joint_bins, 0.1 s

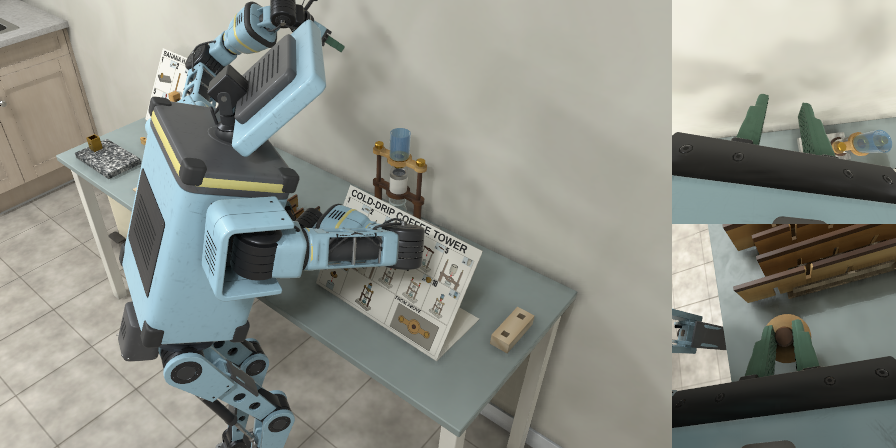R joints 98 9 -114 121 -124 36 13, 210 119 78, -23 60 -77, 94 35 0, 20. L joints 133 70 -71 109 -106 87 42, 532 409 522, 77 8 -63, 10 -99 0, 36. Torso joints 444. Base. Camera -181 -1178 1207, 32 72 -61, 91 -42 -3

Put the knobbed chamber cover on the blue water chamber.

134 128 136 127 136 131 132 0 128 128 128 128 128 128 128 84 128 128 128 128
